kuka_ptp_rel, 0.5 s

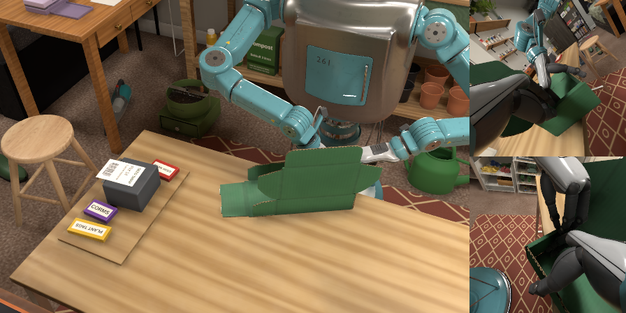R joints 88 14 -97 92 87 -53 28, 412 69 750, -49 -1 -87, 50 82 -29, 75, tips 15 2 125, 21 92 125, 4 91 125. L joints 28 53 -30 126 70 -47 -20, 449 140 793, 17 -28 -94, -45 83 -33, 3, tips 15 -39 124, 21 -58 126, 5 -56 123. Torso joints 187. Base. Camera 1398 247 1728, -66 -32 -68, -42 91 -2

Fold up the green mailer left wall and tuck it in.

R: PTP_REL {A1 0.00, A2 -0.02, A3 0.01, A4 -0.06, A5 0.04, A6 -0.02, A7 -0.05}
R: GRIP(79.3)
R: SET_thumb({thumb_x 0.3, thumb_y 0.6, thumb_z -1.4})
R: SET_index({index_x 1.1, index_y 0.5, index_z 1.4})
R: SET_middle({middle_x 0.7, middle_y 1.5, middle_z 0.0})
L: PTP_REL {A1 -0.63, A2 -0.22, A3 -0.36, A4 -0.54, A5 -0.30, A6 0.72, A7 -0.74}
L: GRIP(0.0)
